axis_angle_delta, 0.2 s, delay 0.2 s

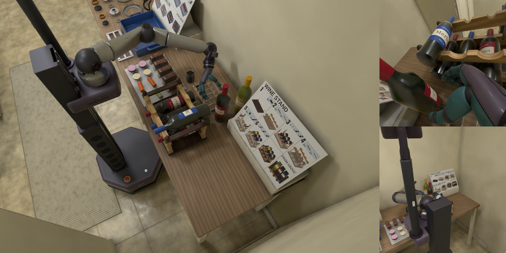R 594 -240 158, 19 -80 -57, -98 -13 -15, 76, tips 15 1 124, 21 92 125, 4 93 125, -12 93 122, -28 93 108. Base. Camera 133 -928 1255, 20 44 -87, 90 -44 -2

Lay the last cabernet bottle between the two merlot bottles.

position: 0.3 -1.4 -2.4; rotation: -0.52 0.82 0.24 9.9; gripper: 7.6; thumb: 0.0 0.0 0.0; index: 0.0 0.0 0.0; middle: 0.0 0.0 0.0; ring: 0.0 0.1 0.0; little: 0.0 0.1 0.0
base: 0.0 0.0 0.0
